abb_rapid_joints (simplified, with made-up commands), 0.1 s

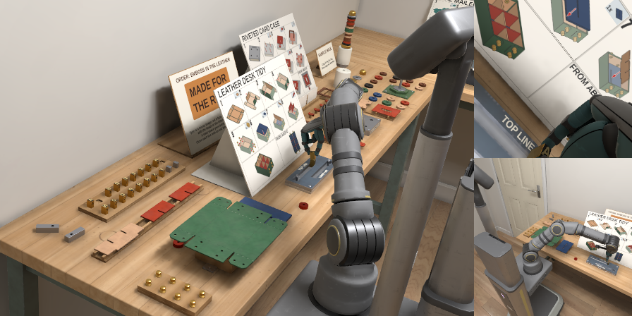R joints 46 40 -32 68 46 68 -83, 336 -449 64, -19 -6 -98, 98 -4 -19, 3, tips 13 28 104, 14 50 106, 6 38 53. Torso joints 403. Base. Camera -196 1185 887, 38 -80 -46, -87 -48 12
MoveAbsJ [45.6,39.7,-31.7,68.5,46.2,67.7,-83.0], v10, fine, tool0;
g_MoveTo 2.9;
Set_thumb [13.2,28.3,104.5];
Set_index [13.9,49.9,105.7];
Set_middle [5.7,37.7,53.0];
Set_torso [403.0];
Set_base [0.0,0.0,0.0];

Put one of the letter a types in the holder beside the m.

MoveAbsJ [45.7,40.0,-31.5,68.3,46.2,67.5,-83.2], v20, fine, tool0;
g_MoveTo 0.0;
Set_thumb [14.6,39.2,101.3];
Set_index [15.3,38.8,102.1];
Set_middle [5.7,37.7,52.9];
Set_base [0.1,0.2,0.0];
